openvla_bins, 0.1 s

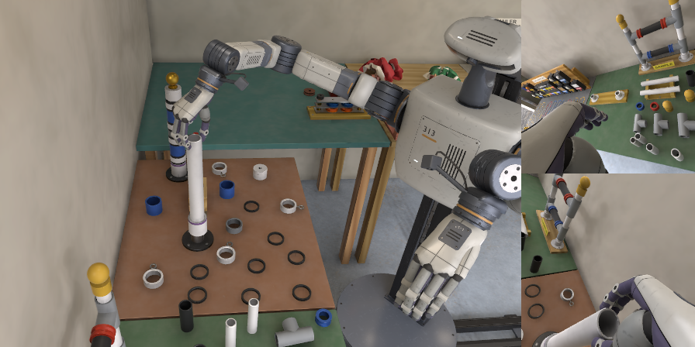R -173 -85 1171, -5 80 59, -74 37 -57, 33, tips 15 21 124, 24 69 125, 6 69 125, -10 43 56, -22 42 51. L 272 188 766, -5 79 61, 73 -38 56, 96, tips 15 12 123, 21 -106 124, 4 -106 125, -13 -107 122, -28 -104 102. Camera 1015, 5 -79 -61

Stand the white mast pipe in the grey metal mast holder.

127 129 129 128 128 128 47 128 128 128 128 128 128 128 128 128 128 128 128 128 128 128 128 128 128 128 128 128 255 128 128 128 128 128 128 128 128 128 128 128 128 128 128 128
